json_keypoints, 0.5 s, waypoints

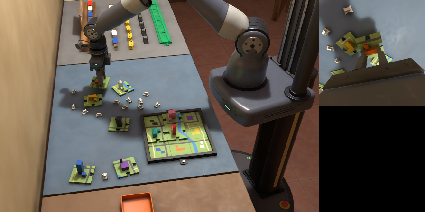R 544 -279 910, 0 1 -100, -47 -88 -1, 31. Base. Camera 753 916 1768, -27 -71 -64, -93 36 -1
{"arm": {"points": [543.7, -280.1, 1030.0, 555.9, -257.1, 910.2, 532.1, -301.9, 909.9]}, "base": [0.0, 0.0, 0.000]}

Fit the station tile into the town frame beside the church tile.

{"arm": {"points": [475.6, -93.4, 1080.8, 484.7, -87.5, 960.9, 466.9, -97.7, 960.8]}, "base": [0.0, 0.1, 0.000]}
